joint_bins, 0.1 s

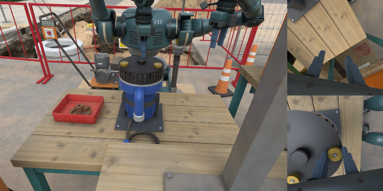R joints 151 6 -126 101 -29 69 143, 361 -4 1000, 0 0 -100, -99 -13 0, 29. L joints 129 63 -94 108 -62 112 -88, 362 294 1052, 0 -1 -100, -67 75 -1, 44. Torso joints 261. Base. Camera 1110 24 1260, -85 -2 -53, -4 100 3

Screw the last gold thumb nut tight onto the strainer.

119 134 138 128 117 132 94 90 128 128 128 128 128 128 128 102 128 128 128 128
